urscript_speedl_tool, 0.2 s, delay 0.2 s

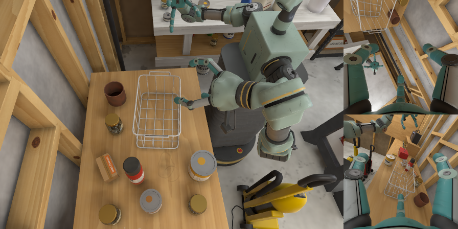R 54 574 815, 8 13 -99, -99 12 -7, 142, tips 0 -82 147, 71 41 147, -71 41 147. L 75 457 347, -64 55 53, -66 -4 -75, 106, tips 0 61 147, 53 -31 147, -53 -31 147. Camera 951, 3 87 49, 100 -3 0

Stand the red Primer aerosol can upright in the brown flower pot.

speedl(in_tool([0.000, 0.000, 0.000, 0.00, 0.00, 0.00]), a=5) # right
rq_move(0) # right
set_thumb([0.000, 0.000, 0.000]) # right
set_index([0.000, 0.000, 0.000]) # right
set_middle([0.000, 0.000, 0.000]) # right
speedl(in_tool([0.053, 0.047, 0.085, -0.25, 0.64, 0.85]), a=5) # left
rq_move(63) # left
set_thumb([0.000, 0.000, 0.000]) # left
set_index([0.000, 0.000, 0.000]) # left
set_middle([0.000, 0.000, 0.000]) # left
